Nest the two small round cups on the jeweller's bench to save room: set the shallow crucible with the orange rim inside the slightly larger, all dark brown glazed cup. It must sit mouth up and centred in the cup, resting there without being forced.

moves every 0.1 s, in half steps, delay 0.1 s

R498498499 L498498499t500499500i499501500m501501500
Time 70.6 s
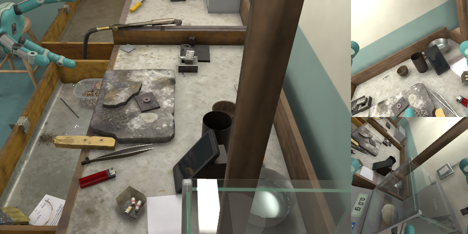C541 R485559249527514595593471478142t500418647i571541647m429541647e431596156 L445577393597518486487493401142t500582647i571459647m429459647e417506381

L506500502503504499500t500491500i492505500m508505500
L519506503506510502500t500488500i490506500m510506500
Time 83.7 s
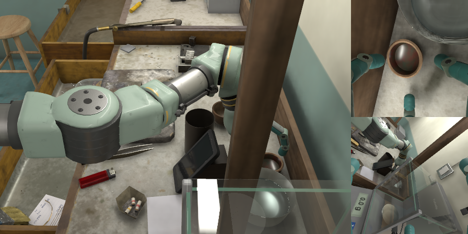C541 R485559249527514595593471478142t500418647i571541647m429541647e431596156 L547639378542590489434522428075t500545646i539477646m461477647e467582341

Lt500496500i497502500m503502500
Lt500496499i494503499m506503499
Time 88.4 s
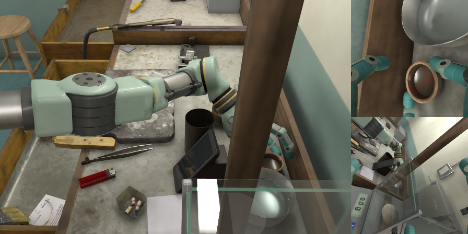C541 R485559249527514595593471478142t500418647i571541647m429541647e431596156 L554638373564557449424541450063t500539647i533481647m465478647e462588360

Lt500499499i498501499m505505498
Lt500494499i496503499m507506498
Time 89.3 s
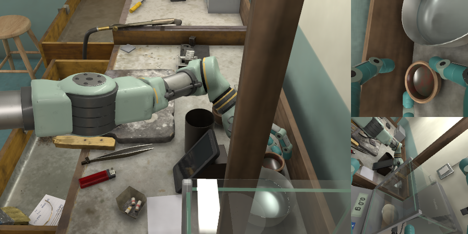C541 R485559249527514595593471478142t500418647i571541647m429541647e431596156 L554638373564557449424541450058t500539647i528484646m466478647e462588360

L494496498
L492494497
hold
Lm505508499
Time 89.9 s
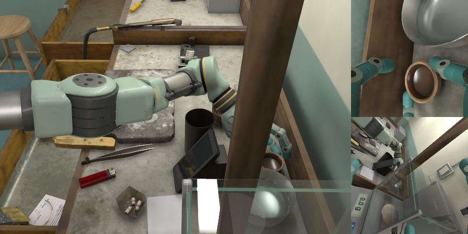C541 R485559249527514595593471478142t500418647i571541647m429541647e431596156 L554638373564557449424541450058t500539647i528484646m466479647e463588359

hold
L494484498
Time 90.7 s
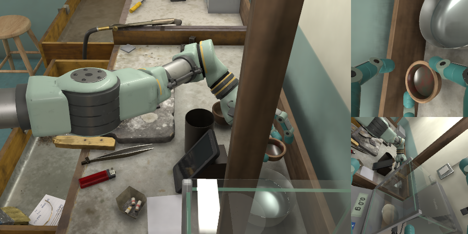C541 R485559249527514595593471478142t500418647i571541647m429541647e431596156 L553628374566557452426541447058t500539647i528484646m465479647e465582353

L459478609500474500500
L459496609500474500500
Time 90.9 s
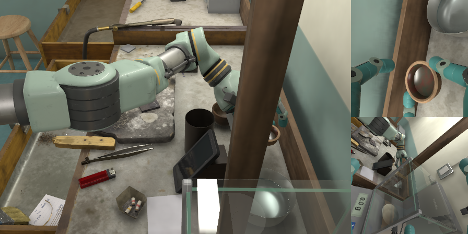C541 R485559249527514595593471478142t500418647i571541647m429541647e431596156 L550623384571557458431541440058t500539647i528484646m465479647e465579353

L464502598500476500500
L472502574500482500500
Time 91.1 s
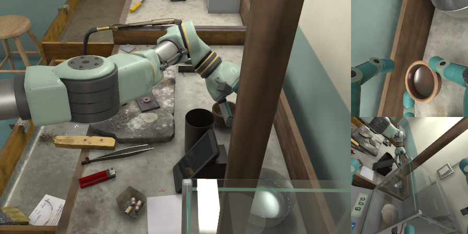C541 R485559249527514595593471478142t500418647i571541647m429541647e431596156 L547623393573557463436541435058t500539647i528484646m465479647e464578357

L478500553500488500500
L486498529
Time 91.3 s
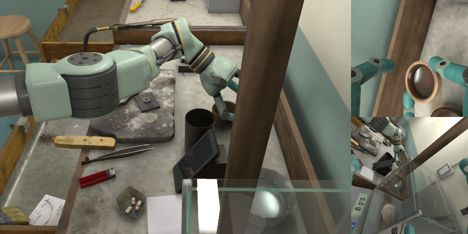C541 R485559249527514595593471478142t500418647i571541647m429541647e431596156 L545623400575557467439541432058t500539647i528484646m465479647e463578360

L491498514500496500500
hold
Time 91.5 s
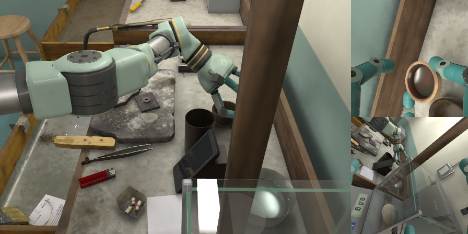C541 R485559249527514595593471478142t500418647i571541647m429541647e431596156 L545624402576557468440541431058t500539647i528484646m465479647e463579362

L497496501
hold
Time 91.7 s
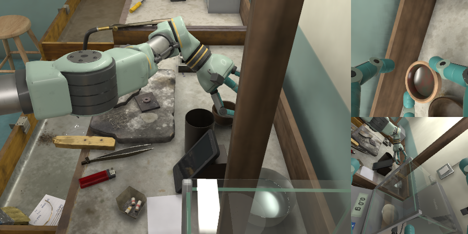C541 R485559249527514595593471478142t500418647i571541647m429541647e431596156 L544624403576557469441541431058t500539647i528484646m465479647e463579362

hold
L489496507
L478496519
L462496538
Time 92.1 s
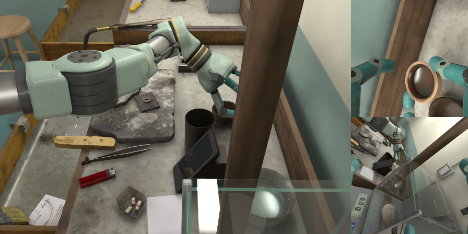C541 R485559249527514595593471478142t500418647i571541647m429541647e431596156 L544624403576557469441541431058t500539647i528484646m465479647e463579362

L450496549
L447502549
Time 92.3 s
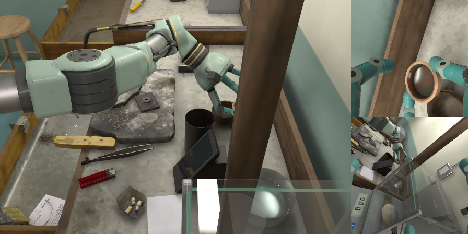C541 R485559249527514595593471478142t500418647i571541647m429541647e431596156 L542624405576557469441541431058t500539647i528484646m465479647e462579363

L452510546
L465518532
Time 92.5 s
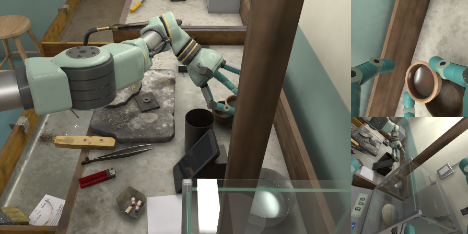C541 R485559249527514595593471478142t500418647i571541647m429541647e431596156 L538624410576557469441541431058t500539647i528484646m465479647e461579366

L477524521
L487526509
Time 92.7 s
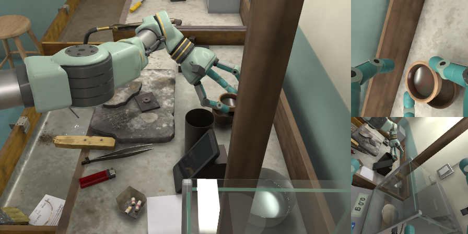C541 R485559249527514595593471478142t500418647i571541647m429541647e431596156 L535625413576557469441541431058t500539647i528484646m465479647e460580369

L493526503
L496518500
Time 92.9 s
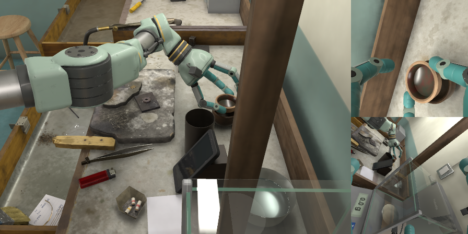C541 R485559249527514595593471478142t500418647i571541647m429541647e431596156 L534628414576557469441541431058t500539647i528484646m465479647e459581370

hold
L497500498
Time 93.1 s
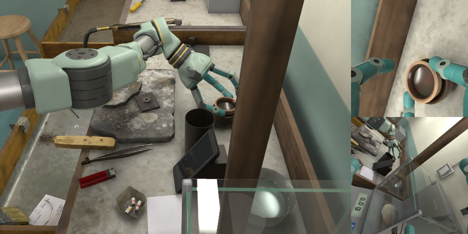C541 R485559249527514595593471478142t500418647i571541647m429541647e431596156 L534630414576557469441541431058t500539647i528484646m465479647e459583371

hold
hold
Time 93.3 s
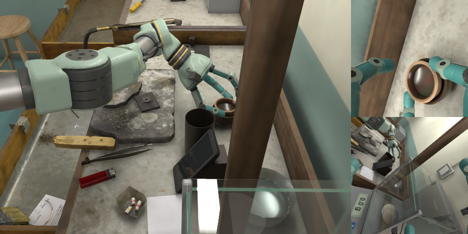C541 R485559249527514595593471478142t500418647i571541647m429541647e431596156 L534630415576557469441541431058t500539647i528484646m465479647e459583371

hold
hold
L499496497
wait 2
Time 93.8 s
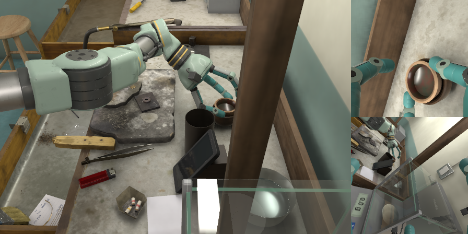C541 R485559249527514595593471478142t500418647i571541647m429541647e431596156 L534630414576557469441541431058t500539647i528484646m465479647e459583370

L498496499
hold
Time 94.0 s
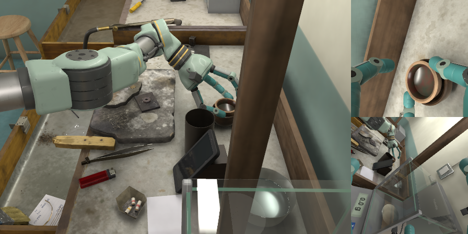C541 R485559249527514595593471478142t500418647i571541647m429541647e431596156 L534630414576557469441541431058t500539647i528484646m465479647e459583370

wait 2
L496496500
L494496498t500496499m504506499
Lt500499500m501502500
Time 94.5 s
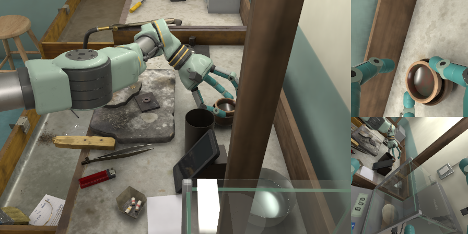C541 R485559249527514595593471478142t500418647i571541647m429541647e431596156 L534630414576557469441541431058t500539647i528484646m465479647e459583371

Lt500501500i501500500m499500500
Lt500502500i502499500m498499500
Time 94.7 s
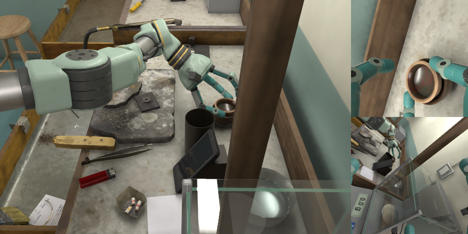C541 R485559249527514595593471478142t500418647i571541647m429541647e431596156 L534630414576557469441541431059t500540647i528484646m465479647e459583371

Lt500503500i504498500m497498500
Lt500504500i504497500m497498500
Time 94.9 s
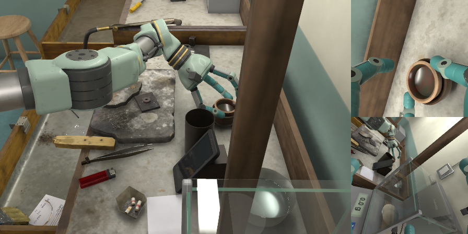C541 R485559249527514595593471478142t500418647i571541647m429541647e431596156 L534630414576557469441541431061t500541647i528484646m464478647e459583370

Lt500504500i509495501m496498500
Lt500502500m499500500
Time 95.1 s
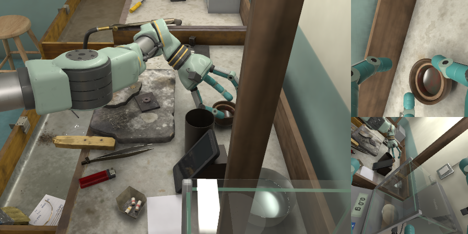C541 R485559249527514595593471478142t500418647i571541647m429541647e431596156 L534630414576557469441541431067t500544647i532482646m462477647e459583370

Li506497501
Li503498500
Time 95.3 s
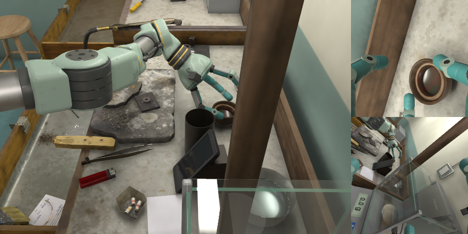C541 R485559249527514595593471478142t500418647i571541647m429541647e431596156 L534630414576557469441541431072t500545647i536479646m460477647e459583370

L496494500t500503500i504497500m498499500
L496484500
L493470500t500503500i503498500m497499500
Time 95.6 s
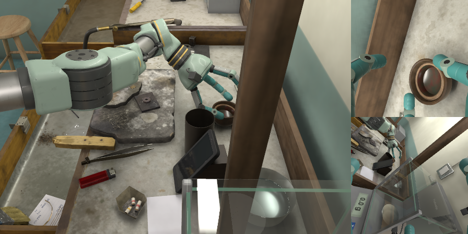C541 R485559249527514595593471478142t500418647i571541647m429541647e431596156 L534630414576557469441541431075t500546647i539477647m461477647e459583370

L483450504t500510500i509495500m490495500
L469432509t500513500i511494500m489494500
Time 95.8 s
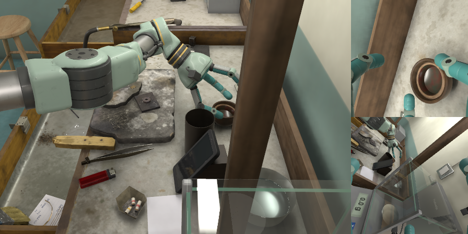C541 R485559249527514595593471478142t500418647i571541647m429541647e431596156 L533629415576557469441541431079t500548647i541476647m459476647e459582370

L442424520
L421424528
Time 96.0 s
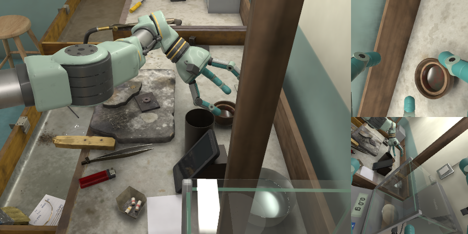C541 R485559249527514595593471478142t500418647i571541647m429541647e431596156 L533626415576557469441541431089t500553647i545474647m454474647e460579369

L410436533
L416448532
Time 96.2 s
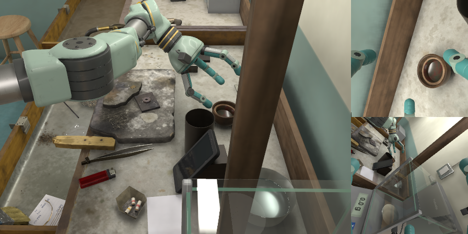C541 R485559249527514595593471478142t500418647i571541647m429541647e431596156 L528620417576557469441541431102t500560647i551471647m449471647e460576369

L432462525
L449474517500500500500
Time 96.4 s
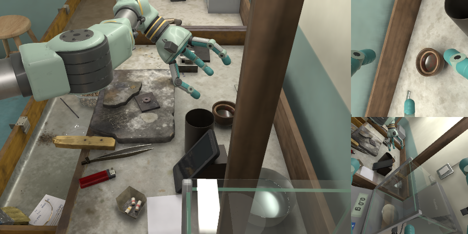C541 R485559249527514595593471478142t500418647i571541647m429541647e431596156 L519614420576557469441541431104t500561647i552470647m448470647e460573370

L469484509
L483490504
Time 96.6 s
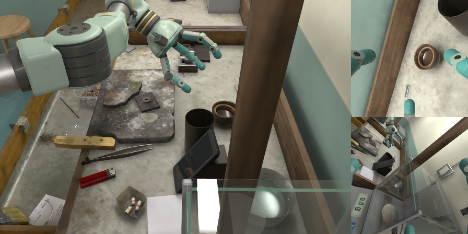C541 R485559249527514595593471478142t500418647i571541647m429541647e431596156 L514611422576557469441541431104t500561647i552470647m448470647e459571371

hold
hold
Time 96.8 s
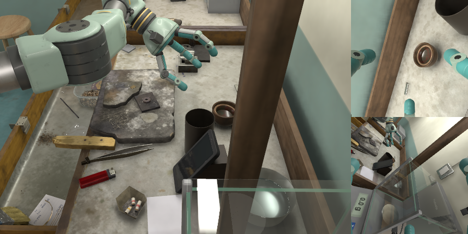C541 R485559249527514595593471478142t500418647i571541647m429541647e431596156 L513611423576557470441541431104t500561647i552470647m448470647e459570372

hold
hold
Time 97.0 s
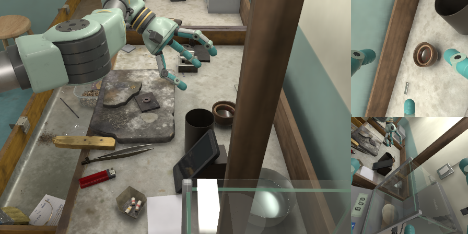C541 R485559249527514595593471478142t500418647i571541647m429541647e431596156 L513610423576557469441541431104t500561647i552470647m448470647e459570372

hold
hold
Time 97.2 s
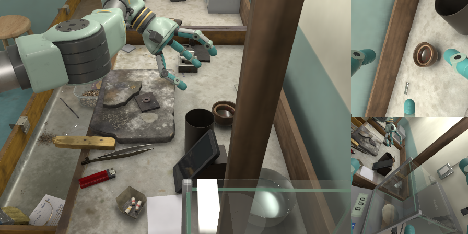C541 R485559249527514595593471478142t500418647i571541647m429541647e431596156 L513610423576557469441541431104t500561647i552470647m448470647e459570372

hold
hold
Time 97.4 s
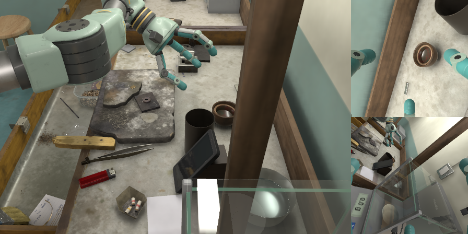C541 R485559249527514595593471478142t500418647i571541647m429541647e431596156 L513610423576557469441541431104t500561647i552470647m448470647e459570372

hold
hold
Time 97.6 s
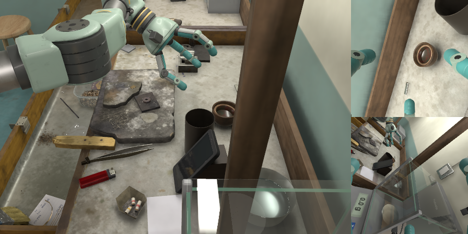C541 R485559249527514595593471478142t500418647i571541647m429541647e431596156 L513611423576557469441541431104t500561647i552470647m448470647e459570372

done
